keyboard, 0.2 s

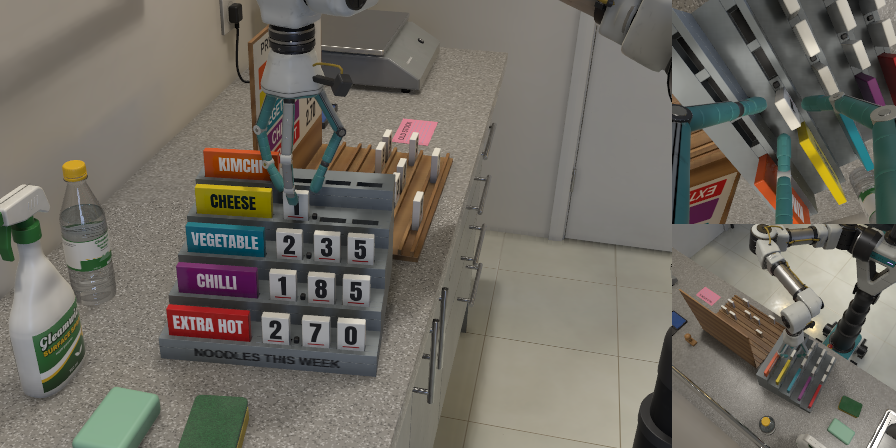R -56 554 1074, 0 100 -1, -92 0 -38, 41, tips 0 -27 199, 24 13 199, -23 13 200. Base. Camera 728, 0 49 87, 100 0 0

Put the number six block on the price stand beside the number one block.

> d3 r23 w8 q6
